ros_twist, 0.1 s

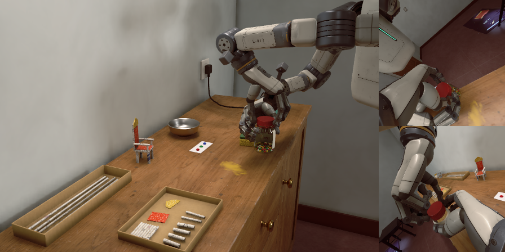R 379 -73 117, 17 91 -38, 98 -18 3, 45, tips 14 15 124, 20 73 125, 5 77 125, -13 74 122, -28 72 109. L 381 -67 151, 0 0 -100, 75 -66 0, 42, tips 20 -17 124, 24 -74 125, 5 -75 125, -10 -43 56, -22 -42 51. Camera 881 742 468, -32 -89 -34, -94 34 -1

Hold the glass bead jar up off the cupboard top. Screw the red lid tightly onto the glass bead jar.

right_twist: {linear: {x: 0.000, y: 0.000, z: 0.000}, angular: {x: 0.00, y: 0.00, z: 0.03}}
right_gripper: {position: 0.030}
right_thumb: {thumb_x: 0.000, thumb_y: 0.000, thumb_z: 0.000}
right_index: {index_x: 0.000, index_y: 0.000, index_z: 0.000}
right_middle: {middle_x: 0.000, middle_y: 0.000, middle_z: 0.000}
right_ring: {ring_x: 0.000, ring_y: 0.000, ring_z: 0.000}
right_little: {little_x: 0.000, little_y: 0.000, little_z: 0.000}
left_twist: {linear: {x: -0.002, y: 0.005, z: 0.022}, angular: {x: 0.01, y: 0.03, z: 0.29}}
left_gripper: {position: 0.071}
left_thumb: {thumb_x: -0.013, thumb_y: 0.016, thumb_z: 0.004}
left_index: {index_x: 0.000, index_y: -0.017, index_z: 0.005}
left_middle: {middle_x: 0.003, middle_y: -0.020, middle_z: 0.000}
left_ring: {ring_x: 0.000, ring_y: 0.007, ring_z: 0.017}
left_little: {little_x: 0.005, little_y: 0.006, little_z: 0.021}
